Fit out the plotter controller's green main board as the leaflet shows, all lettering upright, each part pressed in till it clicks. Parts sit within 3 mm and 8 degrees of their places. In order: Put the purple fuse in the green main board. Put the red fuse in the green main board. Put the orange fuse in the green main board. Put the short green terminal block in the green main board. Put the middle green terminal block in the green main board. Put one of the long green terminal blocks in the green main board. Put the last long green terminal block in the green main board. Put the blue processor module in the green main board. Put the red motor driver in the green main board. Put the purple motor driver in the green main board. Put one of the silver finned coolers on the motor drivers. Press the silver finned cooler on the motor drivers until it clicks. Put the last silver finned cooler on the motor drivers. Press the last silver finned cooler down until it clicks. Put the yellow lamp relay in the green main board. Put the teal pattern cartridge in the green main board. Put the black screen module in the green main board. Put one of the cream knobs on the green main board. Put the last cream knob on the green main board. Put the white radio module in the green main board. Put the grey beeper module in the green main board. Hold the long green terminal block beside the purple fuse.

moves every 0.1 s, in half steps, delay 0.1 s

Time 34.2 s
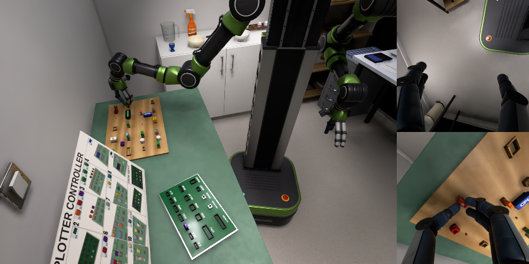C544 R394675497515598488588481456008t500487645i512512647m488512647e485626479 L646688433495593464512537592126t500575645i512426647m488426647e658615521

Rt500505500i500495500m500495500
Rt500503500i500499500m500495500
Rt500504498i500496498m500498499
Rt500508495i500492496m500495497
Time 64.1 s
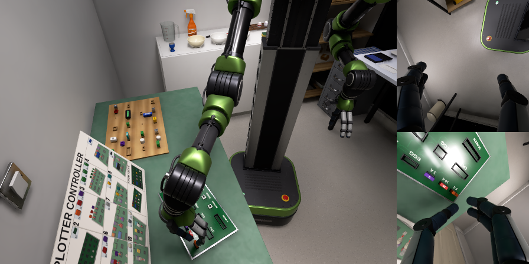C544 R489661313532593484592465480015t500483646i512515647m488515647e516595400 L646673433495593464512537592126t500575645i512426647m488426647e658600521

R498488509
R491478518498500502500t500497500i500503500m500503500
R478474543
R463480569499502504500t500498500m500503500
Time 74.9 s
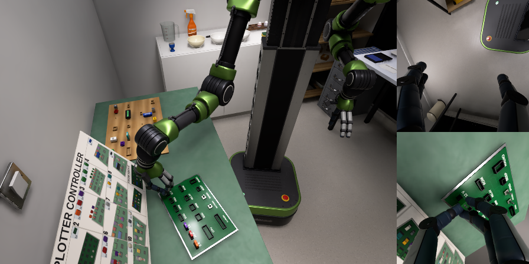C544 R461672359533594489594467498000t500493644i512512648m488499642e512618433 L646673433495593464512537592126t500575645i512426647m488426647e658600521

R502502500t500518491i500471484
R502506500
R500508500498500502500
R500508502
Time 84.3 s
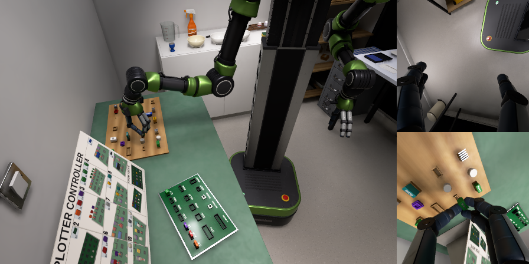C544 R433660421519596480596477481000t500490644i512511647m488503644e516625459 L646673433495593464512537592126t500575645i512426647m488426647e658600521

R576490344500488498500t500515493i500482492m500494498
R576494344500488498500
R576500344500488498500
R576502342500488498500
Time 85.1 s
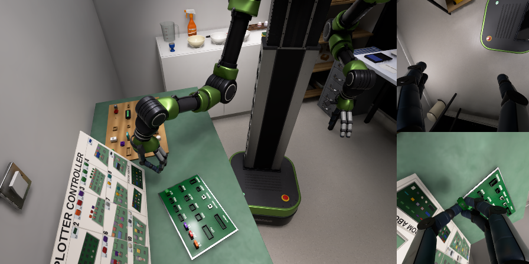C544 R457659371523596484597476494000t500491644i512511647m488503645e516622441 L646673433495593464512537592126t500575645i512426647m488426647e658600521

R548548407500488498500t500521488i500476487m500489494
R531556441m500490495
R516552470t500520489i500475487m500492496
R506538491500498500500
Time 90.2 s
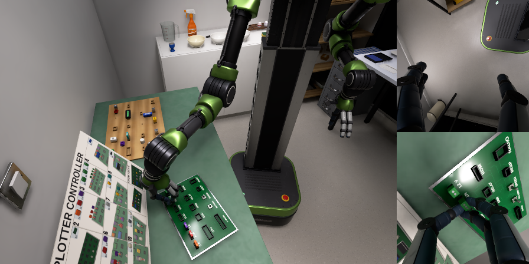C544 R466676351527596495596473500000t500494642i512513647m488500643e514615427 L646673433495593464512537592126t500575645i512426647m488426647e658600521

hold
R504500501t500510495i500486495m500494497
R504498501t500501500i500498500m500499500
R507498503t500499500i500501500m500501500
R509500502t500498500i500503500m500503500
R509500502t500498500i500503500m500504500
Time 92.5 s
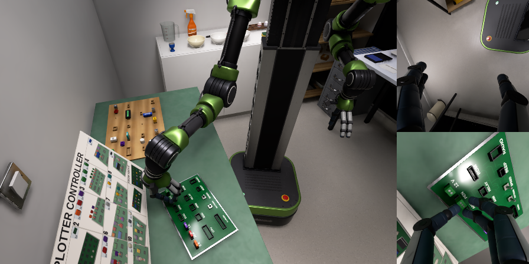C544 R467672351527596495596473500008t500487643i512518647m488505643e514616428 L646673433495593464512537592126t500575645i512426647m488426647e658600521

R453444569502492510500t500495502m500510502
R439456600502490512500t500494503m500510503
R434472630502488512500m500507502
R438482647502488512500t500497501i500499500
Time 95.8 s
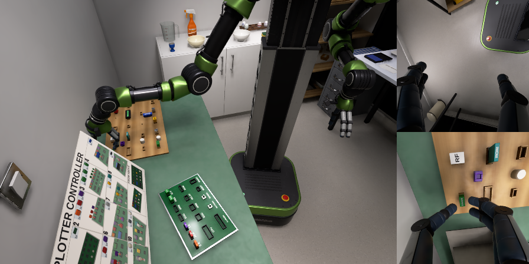C544 R398668411504600501598495521021t500480645i512518647m488518646e492613448 L646673433495593464512537592126t500575645i512426647m488426647e657600521

R504528499
R502530500
R502524500
R502516500
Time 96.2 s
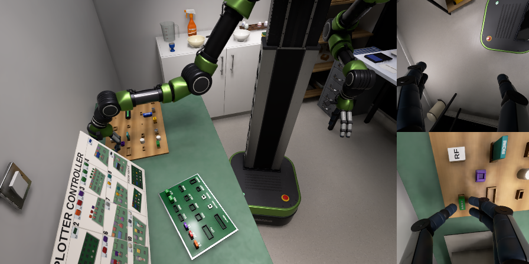C544 R398673410505600501597495522021t500480645i512518647m488518646e492613448 L646673433495593464512537592126t500575645i512426647m488426647e657600521

hold
R502504502
hold
hold
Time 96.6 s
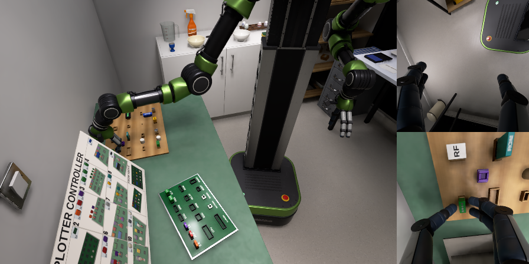C544 R398675410504600501597495522021t500480645i512518647m488518646e492613448 L646673433495593464512537592126t500575645i512426647m488426647e657600521

hold
R500498502t500504500i500495499m500497500
R501498504t500505500i500494499m500496500
Ri500495500
R500498502t500505500i500496500m500496500
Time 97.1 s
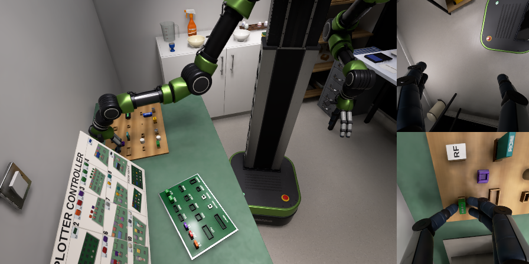C544 R398675410504600501597495522016t500483645i512515646m488517646e492613448 L646673433495593464512537592126t500575645i512426647m488426647e657600521

Rt500505500i500496500m500496500
Rt500502500i500495500m500496500
Ri500499500m500500501
Rt500514493i500489495m500490496
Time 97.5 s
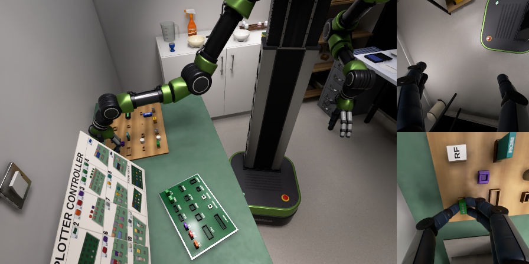C544 R398675411504600501597495522009t500487646i512512647m488513647e492613448 L646673433495593464512537592126t500575645i512426647m488426647e657600521

Rt500527484i500480489m500480490
Rt500534477i500472484m500473485
Rt500532479
Rm500473485
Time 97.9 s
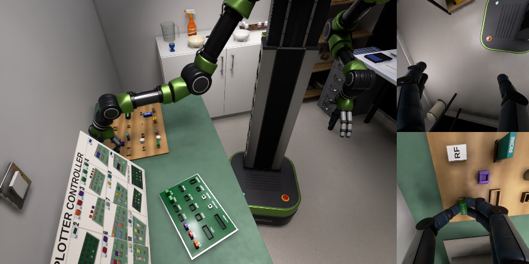C544 R398675411505600501597495522006t500489644i512511646m488512646e492613448 L646673433495593464512537592126t500575645i512426647m488426647e658600521

R502488502
R504472501t500530481
R518452500
R544438497498498498500
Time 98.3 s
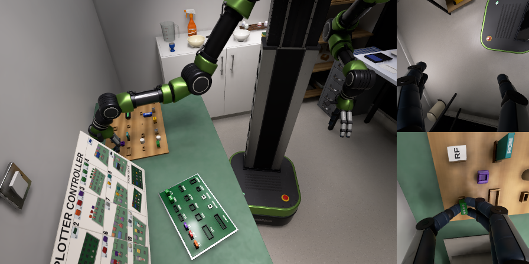C544 R398674411504600501597496522005t500490644i512511646m488512646e492613448 L646673433495593464512537592126t500575645i512426647m488426647e657600521

R582434490498496498500
R618438480500492498500
R649450468502490500500
R666462454502488500500
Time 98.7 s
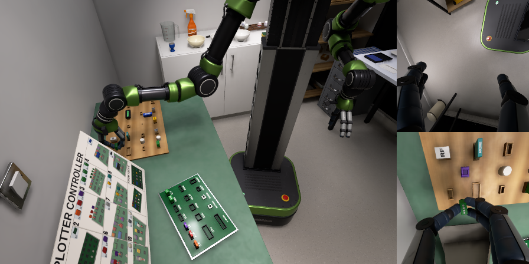C544 R408664409504600500597496524005t500490644i512511646m488512646e501618450 L646673433495593464512537592126t500575645i512426647m488426647e657600521

R669474437502488498500
R663482418502488498500
R648488394501488496500
R629492372501488496500
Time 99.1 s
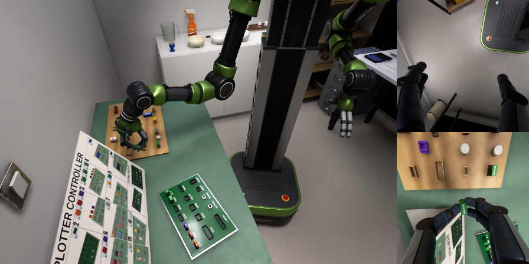C544 R434659400504600501595496530005t500490644i512511646m488512646e517625452 L646673433495593464512537592126t500575645i512426647m488426647e658600521

R607496352501486496500
R590498339502486498500
R580504333502484498500
R580508331500484498500
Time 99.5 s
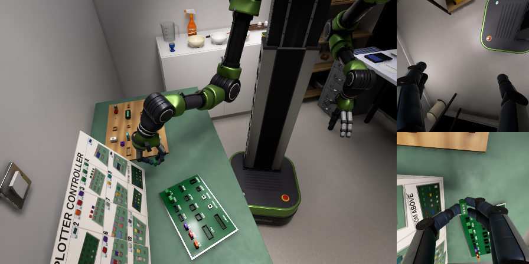C544 R453658378505600503593494537005t500490644i512511646m488512646e521624446 L646673433495593464512537592126t500575645i512426647m488426647e658600521

R579518345500484498500
R579532368500484498500
R568548403500486498500
R547558439500490498500
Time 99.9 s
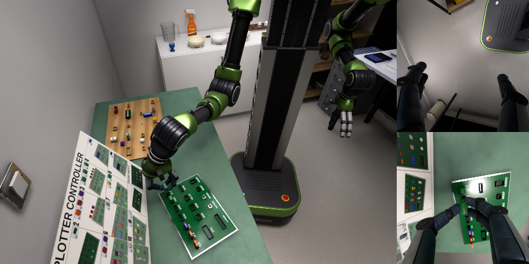C544 R465661353506600504589493545005t500490644i512511646m488512646e519619432 L646673433495593464512537592126t500575645i512426647m488426647e658600521

R527554470498494498500
R512540489
R505524497
Rt500529482i500472484m500472484
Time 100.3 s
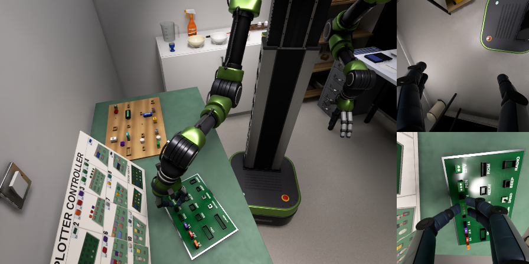C544 R471670345507600505587492549005t500490644i512511646m488512646e520618428 L646673433495593464512537592126t500575645i512426647m488426647e658600521

hold
hold
hold
hold
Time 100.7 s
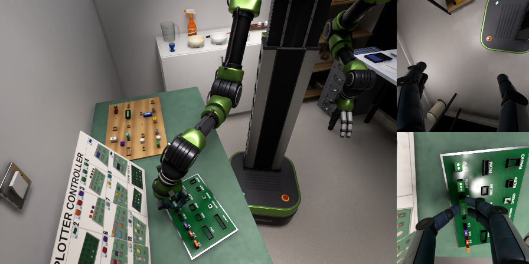C544 R471672345507600504587492549005t500489644i512511646m488512646e521618428 L646673433495593464512537592126t500575645i512426647m488426647e658600521

hold
hold
R499498504
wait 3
R500502502503504493500
R498506502506506489500
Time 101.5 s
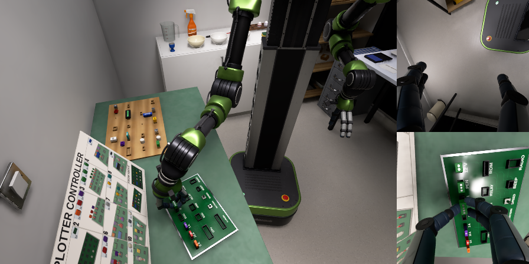C544 R471672345507600504587492549005t500489644i512511646m488512646e520618429 L646673433495593464512537592126t500575645i512426647m488426647e658600521

R498506500506506489500
R498504500
hold
R500500502
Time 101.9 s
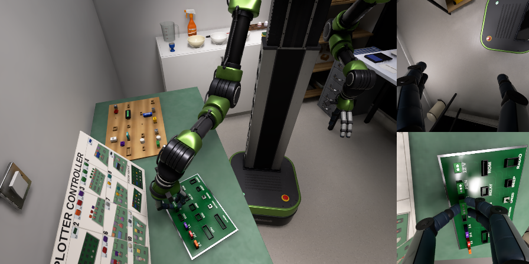C544 R471673345512599507588486546005t500489644i512511646m488512646e519616426 L646673433495593464512537592126t500575645i512426647m488426647e658600521

hold
Rt500529483i500471483
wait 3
R502498502
R504500501
R504502501
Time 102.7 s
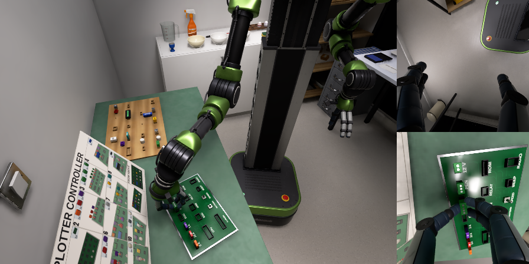C544 R471673345513599507588485546005t500489644i512511646m488512646e518616426 L646673433495593464512537592126t500575645i512426647m488426647e658600521

R502504502
R500508502
R500512502
R500516502
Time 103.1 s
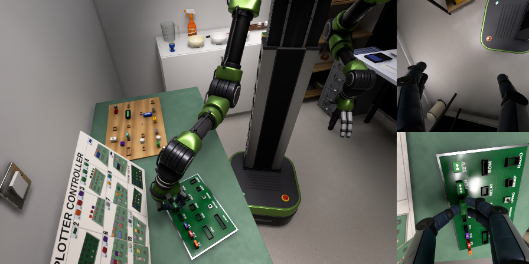C544 R471674345513599507588486546005t500489644i512511646m488512646e518616426 L646673433495593464512537592126t500575645i512426647m488426647e658600521

R500518502
R500522502
R500524502
R501526504t500528484m500472483
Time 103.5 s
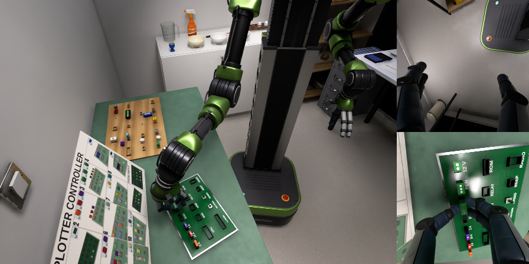C544 R471675345512599506588486546005t500489644i512511646m488512646e518616426 L647673433495593464512537592126t500575645i512426647m488426647e658600521

hold
hold
Rt500531480i500473486m500474487
hold
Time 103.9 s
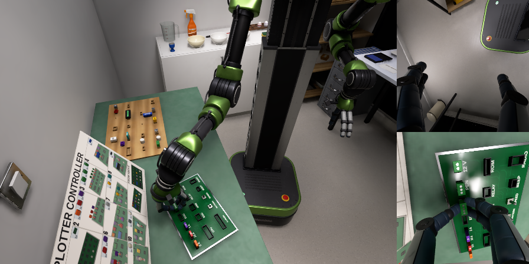C544 R471675345512599506588486546005t500490644i512511646m488512645e518616426 L647673433495593464512537592126t500575645i512426647m488426647e658600521

R500502500
hold
hold
hold
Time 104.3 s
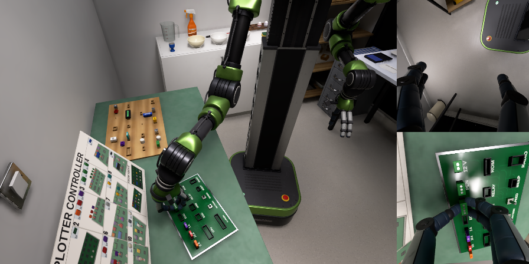C544 R471675345513599507588486546005t500490643i512512646m488513646e518616426 L647673433495593464512537592126t500575645i512426647m488426647e658600521

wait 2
R503502504t500519490i500482493m500483493
R503500504t500503499i500497499m500497499
Rt500499500i500501500m500501500
Rt500498500i500502500m500502500
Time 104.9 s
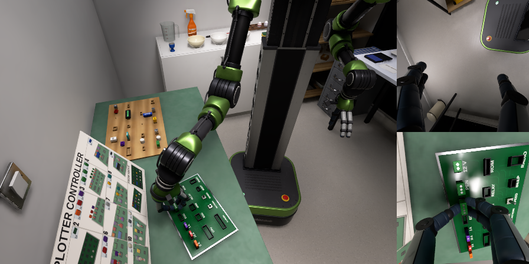C544 R471675345513599507588486546008t500488644i512513647m488514646e518616426 L646673433495593464512537592126t500575645i512426647m488426647e658600521

Rm500502500
hold
R500500502
Rm500499500
R500488502500502500500m500499500
R500472502
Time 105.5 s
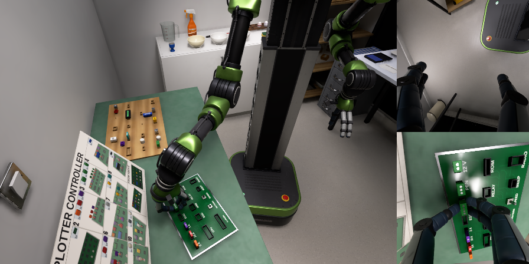C544 R471676345513599507588485546011t500487644i512514647m488516646e518616426 L646673433495593464512537592126t500575645i512426647m488426647e658600521

R497452517500504502500t500499499i500502500m500502500
R490438541498506502500
R477440580499510504500t500498500i500503500
R465452619497512505500t500497502i500503500
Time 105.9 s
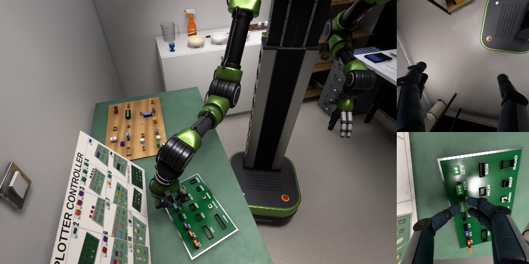C544 R470670347512599507589486544013t500486643i512515647m488516646e519617428 L646673433495593464512537592126t500575645i512426647m488426647e658600521

R456466648499514504500t500496502m500501500
R450478665499514504500t500496502m500501500
R448484674499514504500
R448490678499514504500m500501500
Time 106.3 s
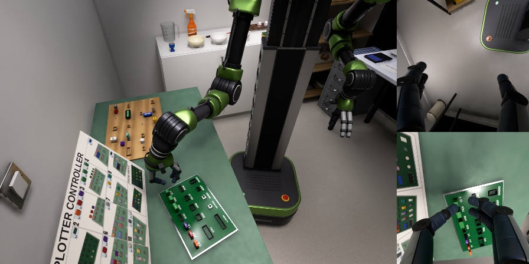C544 R464663367510599504592489538018t500482645i512518647m488518646e522623442 L646673433495593464512537592126t500575645i512426647m488426647e658600521

R448492678499514504500
R448496676499514506500t500499500
R451498669499514506500
R454502654501514506500
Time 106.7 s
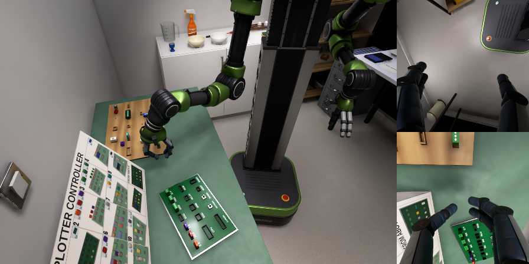C544 R455662395508600502595492531020t500481645i512518647m488518646e528627457 L646673433495593464512537592126t500575645i512426647m488426647e658600521

R463510630501514506500
R471520598501512504500
R483524565501508504500
R490522533
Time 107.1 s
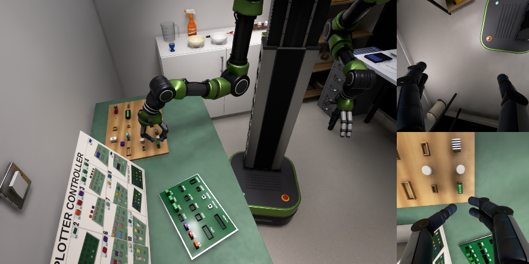C544 R448663418505600501597495524021t500480645i512518647m488518646e533628464 L646673433495593464512537592126t500575645i512426647m488426647e658600521

R497516515
hold
hold
hold
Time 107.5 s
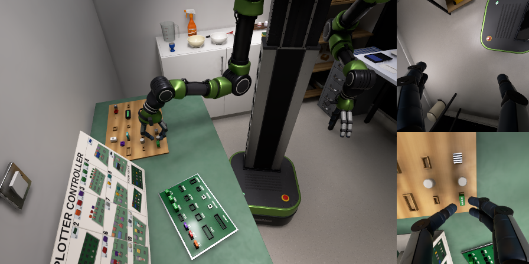C544 R446666422504600501597496522021t500480645i512518647m488518646e535629466 L646673433495593464512537592126t500575645i512426647m488426647e658600521

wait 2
R502500498
hold
R502500498
hold
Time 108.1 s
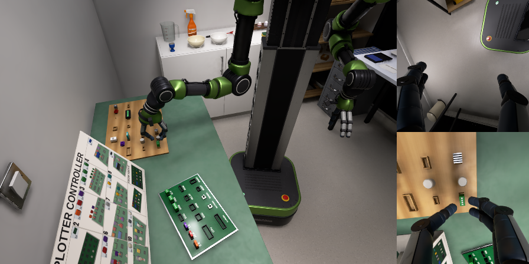C544 R446667422504600501597496522021t500480645i512518647m488518646e535629466 L646673433495593464512537592126t500575645i512426647m488426647e658600521

hold
R502508500
R502518500
R502526498
R500528498
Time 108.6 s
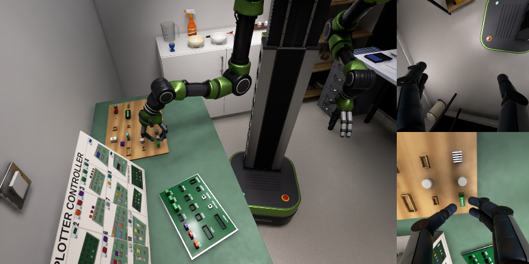C544 R446668421504600501597496522021t500480645i512518647m488518646e535629466 L646673433495593464512537592126t500575645i512426647m488426647e658600521

R500530498
R500530500
R502526502
R502518502
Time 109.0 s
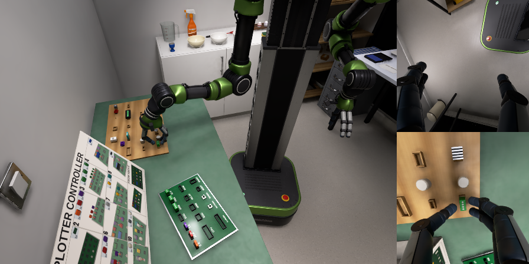C544 R446673421504600501597496522021t500480645i512518647m488518646e536629466 L646673433495593464512537592126t500575645i512426647m488426647e658600521

hold
R500504500
R500502500
hold
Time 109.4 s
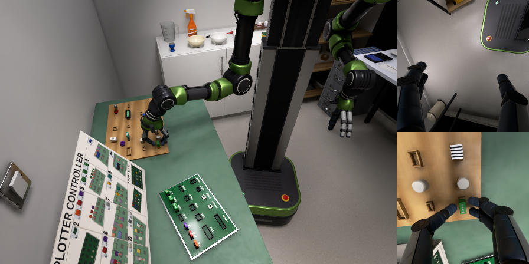C544 R446675421504600501597496522021t500480645i512518647m488518646e536629466 L646673433495593464512537592126t500575645i512426647m488426647e658600521

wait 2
Rt500505500i500495500m500495500
hold
Rt500505500i500495500
Rt500505500i500495500m500495500
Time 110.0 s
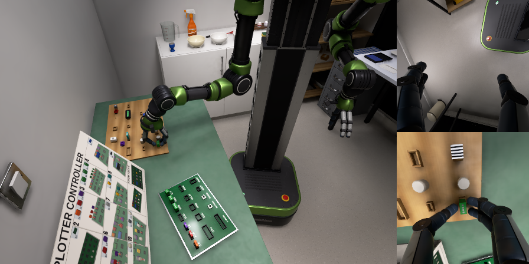C544 R446675421504600501597496522015t500484645i512515647m488515647e536629466 L646673433495593464512537592126t500575645i512426647m488426647e658600521

Rt500505500i500495500m500495500
Rt500499500i500498500m500495500
Rt500513494i500490496m500491496
Rt500526485i500480490m500481490
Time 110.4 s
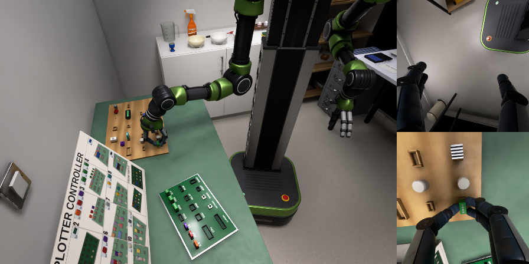C544 R446675421504600501597496522009t500486646i512512647m488512647e536629466 L646673433495593464512537592126t500575645i512426647m488426647e658600521

Rt500535477i500473485m500474485
Rt500533478i500473484
Rt500532479i500472484m500473485
Rt500531480
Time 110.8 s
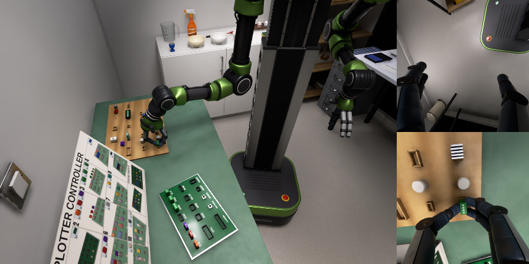C544 R446675421504600501597496522005t500489644i512511646m488511646e536629466 L646673433495593464512537592126t500575645i512426647m488426647e658600521

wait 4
R500482500
R502462498500498500500
R506436480500496500500
R516422458500492498500
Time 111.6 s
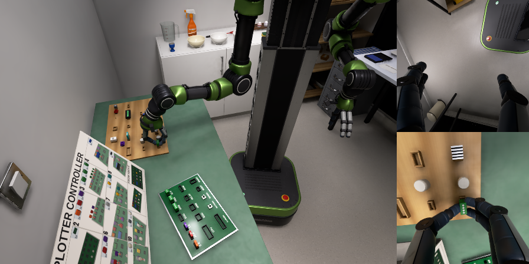C544 R446673421504600501597496522005t500489644i512511646m488511646e536629466 L646673433495593464512537592126t500575645i512426647m488426647e658600521

R530424416502490498500
R545438379502486498500
R555458348502486498500
R560474333500484498500
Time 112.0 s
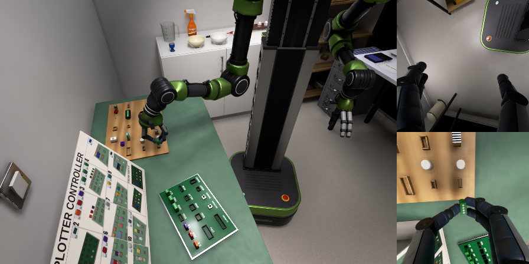C544 R450662411505600502596495527005t500489644i512511646m488511646e532628463 L646673433495593464512537592126t500575645i512426647m488426647e658600521

R561486326500486498500
R562492324500486498500
R562496324500486498500
R564500324500486498500
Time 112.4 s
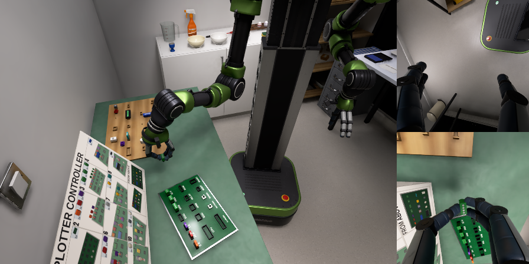C544 R459659383505600503594494535005t500489644i512511646m488511646e526626452 L646673433495593464512537592126t500575645i512426647m488426647e658600521

R563506326500484498500t500530481
R561512328500484498500
R556526346500484498500
R547542370498486498500
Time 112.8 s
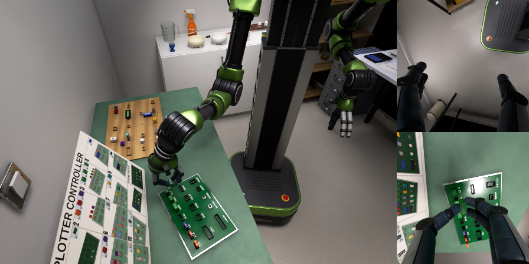C544 R469660355506600504590493542005t500489644i512511646m488511646e522621435 L646673433495593464512537592126t500575645i512426647m488426647e658600521

R535556411498490498500
R520560449498492498500
R510548478
R503532493
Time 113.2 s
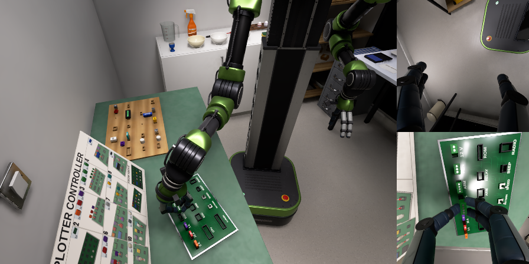C544 R476667338507600505587492548005t500489644i512511646m488511646e521615423 L646673433495593464512537592126t500575645i512426647m488426647e658600521

R500516500
hold
hold
hold
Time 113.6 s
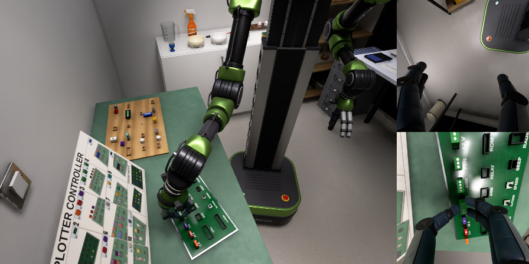C544 R476672337507600504587492549005t500489644i512511646m488511646e521615423 L646673433495593464512537592126t500575645i512426647m488426647e658600521

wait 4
R501498504t500530482i500471483m500472484
R501496504
hold
hold
hold
R500500502501500494500
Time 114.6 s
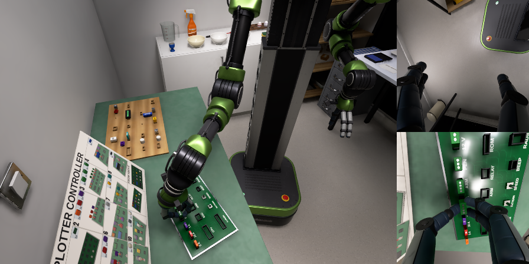C544 R476672337507600504587492549005t500489644i512511646m488511646e521615423 L646673433495593464512537592126t500575645i512426647m488426647e658600521

R500502500502500489500
R500504500
hold
R502502502502500498500
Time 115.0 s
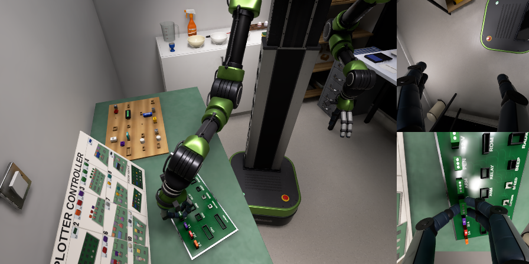C544 R476672337511599505586488549005t500489644i512511646m488511646e520614422 L646673433495593464512537592126t500575645i512426647m488426647e658600521

R502500502
hold
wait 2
R500500502
R502502502
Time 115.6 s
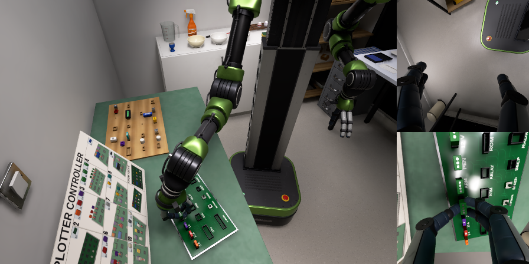C544 R476673337512599506586487549005t500489644i512511646m488511646e519614421 L646673433495593464512537592126t500575645i512426647m488426647e658600521

R502506502
R502510502
R502512502t500529483m500472483
R502516502
